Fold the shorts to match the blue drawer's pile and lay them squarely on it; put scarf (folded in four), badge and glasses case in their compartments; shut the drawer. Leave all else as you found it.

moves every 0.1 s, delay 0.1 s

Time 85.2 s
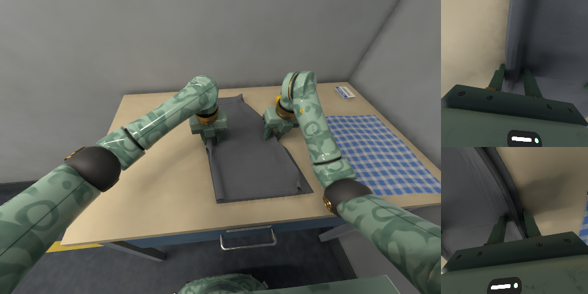C552 R545616352492599509599507512034e572594287 L493616346506599509599493511034e438572292 E494552

R498503499500500500495 L503503500500500501495
R497503500 L503502500
R498503500499500499496 L502503500500500500496
R497503499 L503503500
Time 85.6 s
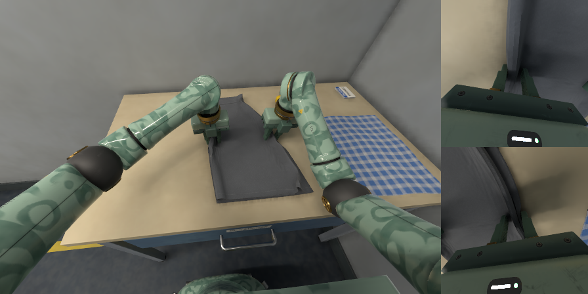C552 R544616352492599509599507512026e572594287 L494616346505599509599494511025e439571292 E494552

R498503499500500500495 L502502500500500500495
R497503500 L503503500
R498503500500500500494 L502503500500500501496
R497502499 L503503500
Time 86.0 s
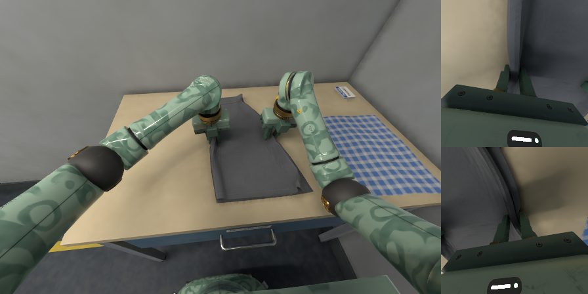C552 R543616352492599509599507512018e571594287 L495616346506599509599493511018e439571292 E494552

R497503499500500499493 L503503500499500501494
R497503500 L503502500
R497503500500500500493 L503503500500500500493
R496503499500500500493 L504503500500500500493
